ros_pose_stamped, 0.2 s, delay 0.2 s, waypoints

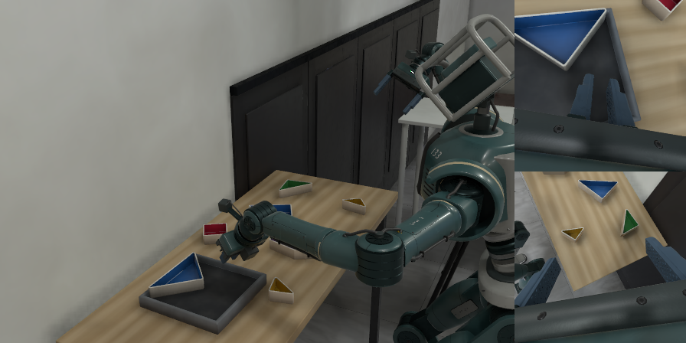R 315 -380 322, 51 54 -67, 86 -36 36, 110. L 560 344 104, 56 -32 -76, -50 -87 -1, 18. Base. Camera -2 1430 841, 37 -84 -39, -92 -39 -3
right_pose: {position: {x: 0.3151, y: -0.3801, z: 0.3215}, orientation: {x: -0.721, y: -0.561, z: -0.401, w: 0.062}}
right_gripper: {position: 0.1100}
left_pose: {position: {x: 0.5596, y: 0.3443, z: 0.1045}, orientation: {x: 0.907, y: -0.244, z: 0.334, w: 0.085}}
left_gripper: {position: 0.0183}
base: {forward: 0.0000, left: 0.0000, turn_left: 0.000}

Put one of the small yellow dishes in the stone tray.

right_pose: {position: {x: 0.3160, y: -0.3795, z: 0.3215}, orientation: {x: -0.721, y: -0.561, z: -0.401, w: 0.062}}
left_pose: {position: {x: 0.4891, y: 0.3428, z: 0.1015}, orientation: {x: 0.934, y: -0.103, z: 0.341, w: 0.035}}
base: {forward: 0.0001, left: -0.0003, turn_left: 0.000}
